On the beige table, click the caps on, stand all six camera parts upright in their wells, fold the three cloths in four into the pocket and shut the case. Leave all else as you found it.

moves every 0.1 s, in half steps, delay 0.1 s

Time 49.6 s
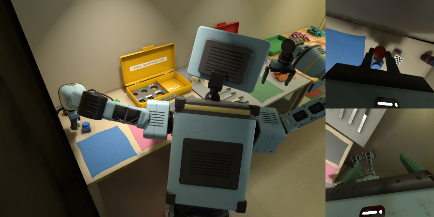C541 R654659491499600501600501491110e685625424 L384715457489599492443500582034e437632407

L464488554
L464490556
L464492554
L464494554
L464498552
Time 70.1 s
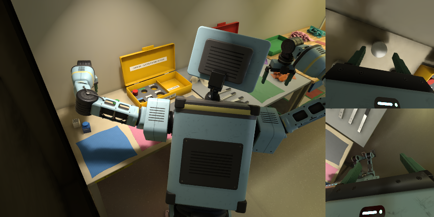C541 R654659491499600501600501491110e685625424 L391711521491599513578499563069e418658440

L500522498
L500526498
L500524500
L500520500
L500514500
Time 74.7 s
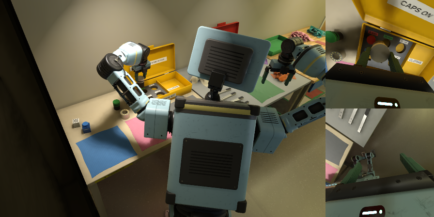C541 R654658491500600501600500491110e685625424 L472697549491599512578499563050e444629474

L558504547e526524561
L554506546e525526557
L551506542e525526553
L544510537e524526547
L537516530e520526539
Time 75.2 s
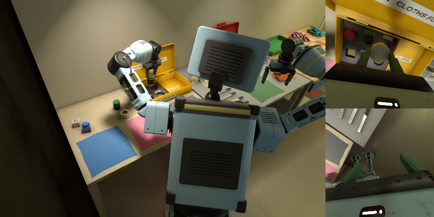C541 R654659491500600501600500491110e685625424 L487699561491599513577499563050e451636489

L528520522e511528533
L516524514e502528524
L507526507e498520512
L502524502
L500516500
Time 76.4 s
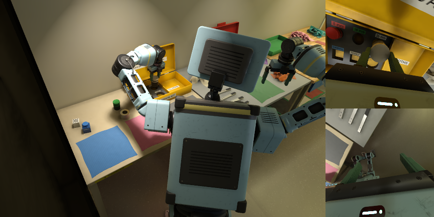C541 R654659491499600501600501491110e685625424 L491707565491599513577498563050e452642495

L498506498
L498512498
L498514498
L500512498
L500510498
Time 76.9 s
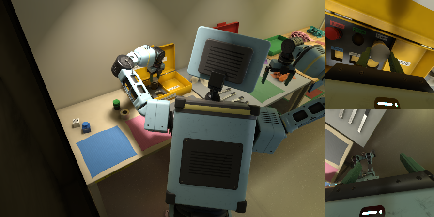C541 R654659491500600501600501491110e685625424 L491710564491599513577498563050e452643495

L500510500
L500510500
L500510500
L500512500
L500512500
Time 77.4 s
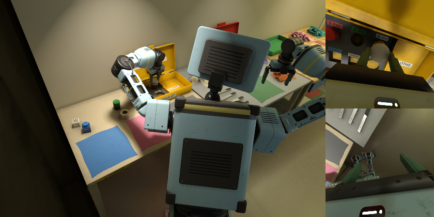C541 R654659491500600501600501491110e685625424 L491713564491599513577498563050e452644495

L500512500
L500512500
L500512500
L500512500
L500508498
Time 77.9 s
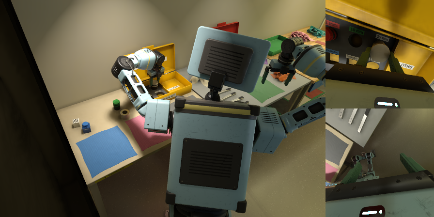C541 R654659491500600501600501491110e685625424 L491717564491599513577498563050e452646496

L500504498
hold
L502500500
hold
hold
L500500500500500500515
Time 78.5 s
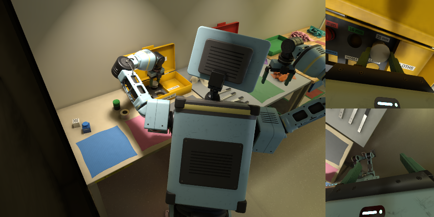C541 R654659491500600501600501491110e685625424 L491718564491599513577498563050e452646496

L500500500500500500508
hold
L500498500
hold
hold
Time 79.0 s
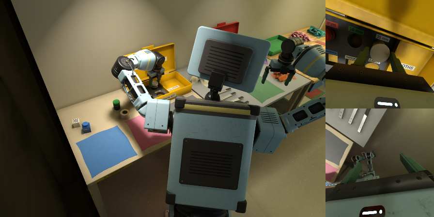C541 R654659491499600501600501491110e685625424 L491717564491599513577498563058e452646496

hold
L500494500
L500486500500500500505
L500474500
L500466500500500500497
L500470500
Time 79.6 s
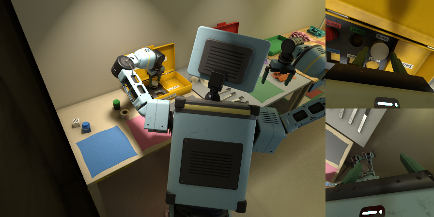C541 R654659491499600501600501491110e685625424 L491712564491599513577498563063e452644495

L500480500
L500488500
hold
hold
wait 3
L495500497
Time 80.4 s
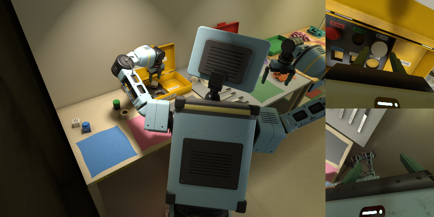C541 R654659491499600501600501491110e685625424 L491709564491599513577498563060e452643495

L490498489
L483496480
L474494474498496500505
L462494466498492500500
L452494455498490498500
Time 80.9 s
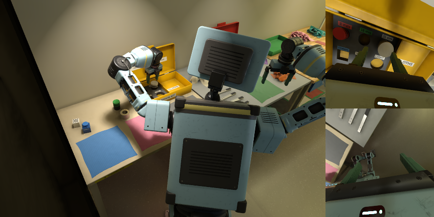C541 R654659491499600501600501491110e685625424 L485708558491599512576499565065e446642489

L443496448498488498500
L439500445498484498500e443524448
L436502443498480498500
L434502444496480499500
L434502444496480499500
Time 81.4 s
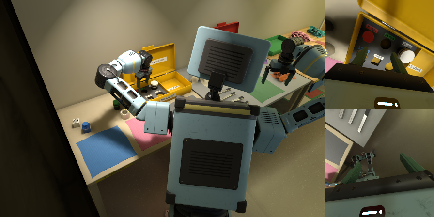C541 R654659491499600501600501491110e685625424 L468708543491599509565499576065e431649474

L434502444495478497500
L432502442496480499500
L434504444498482498500
L435504446498484498500
L433502446496488501500
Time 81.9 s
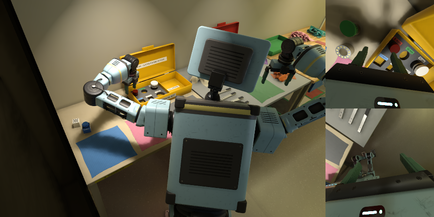C541 R654659491499600501600501491110e685625424 L450709528493600506550499587065e419665457

L435504448498494500500
L439506451498496500500
L449508460
L458510468e498552474
L470510478
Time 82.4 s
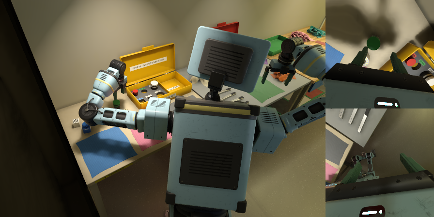C541 R654659491499600501600501491110e685625424 L435711516493600504546499589065e416688447

L482510487
L491506495
L498506498
hold
hold
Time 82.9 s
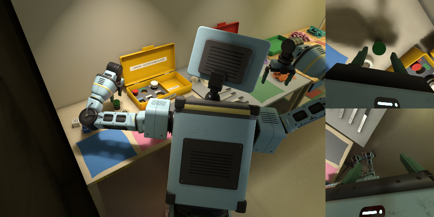C541 R654658491499600501600501491110e685625424 L433713514492600504546500589065e416691446

hold
L500502500500500500503
L500506500500500500495e499498494
L500512500
L500516498500500500495
L500522498
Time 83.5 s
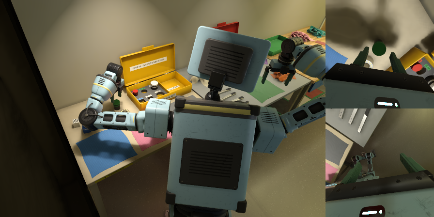C541 R654658491500600501600501491110e685624424 L433714514492600504546500589057e416692445

L500524498
L500522500
L500518500
L500512500
L500508500
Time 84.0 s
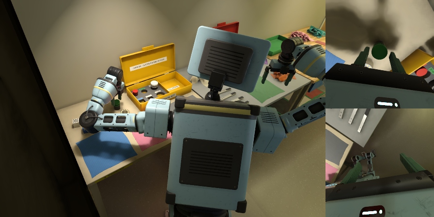C541 R654659491499600501600501491110e685625424 L433720513492600504546500589057e416694443

hold
hold
L500500500500500500460
L500500500500500500460
L500500500500500500460
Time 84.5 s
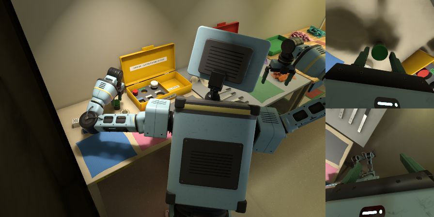C541 R654659491499600501600501491110e685625424 L433721513492600504546500589045e416695443

L500500500500500500490
L500500500500500500490
L500500500500500500490
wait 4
L500494500
L500486500
L500476500
L500466500
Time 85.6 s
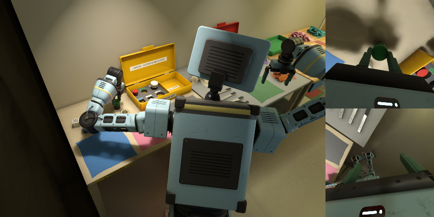C541 R654659491500600501600501491110e685624424 L432719513492600504546500589043e416693444

L500456500
L502450500e498466511
L507448507e496452513
L517452516
L528458526
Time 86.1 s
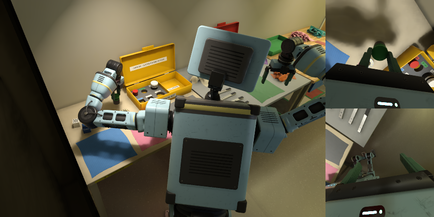C541 R654659491500600500600501491110e685625424 L434706514492600504546500589043e415684447

L538460536
L550470545
L559480551
L561488555
L564494557
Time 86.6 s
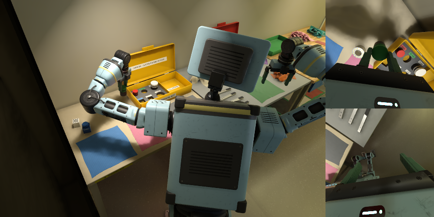C541 R654658491500600501600500491110e685625424 L446698526492600503546501589043e420664460

L563498555e531452554
L561500555
L557504554
L553504552
L549506551
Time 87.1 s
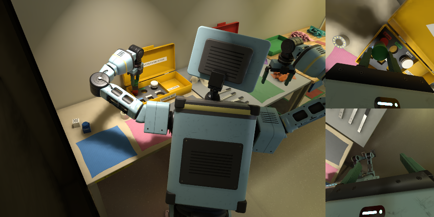C541 R654659491500600501600500491110e685625424 L463698541492600503546501589043e430652475

L544508548
L537514539
L529518530
L519522519
L510526511
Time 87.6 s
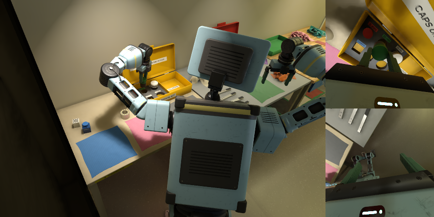C541 R654659491500600501600500491110e685625424 L474702552492600503546500589043e438649485

L505526505
L502522502
L500516500
L498510498
hold
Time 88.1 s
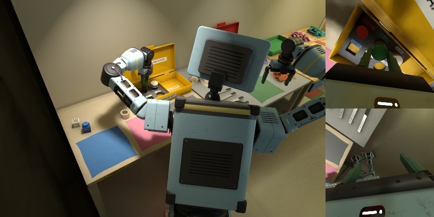C541 R654659491500600501600501491110e685625424 L474708553493600504546500589043e438650485

L500500500
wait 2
L500502500
L500504500
L500508500
L500512500
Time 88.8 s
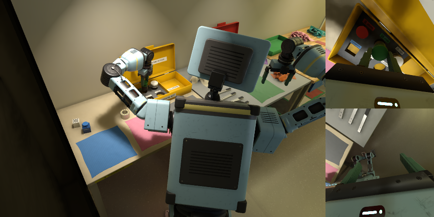C541 R654659491499600501600501491110e685625424 L474709553493600504546500589043e438651486

L500514500
L500514500
L500512500
L500510500
L500510500
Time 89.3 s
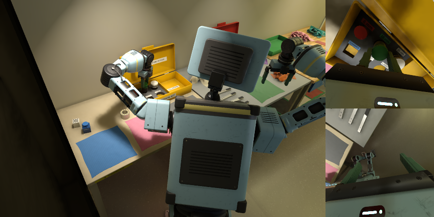C541 R654659491499600501600501491110e685625424 L474713553493600504546500589043e438652486

L500512500
L500512500
L500514500
L502514500
L502512500
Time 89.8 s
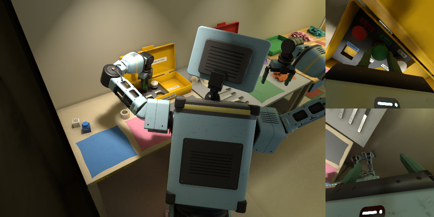C541 R654659491499600501600501491110e685625424 L474716553492600504546500589043e437653486

L500512500
L500512500
L500510500
L502506500
hold
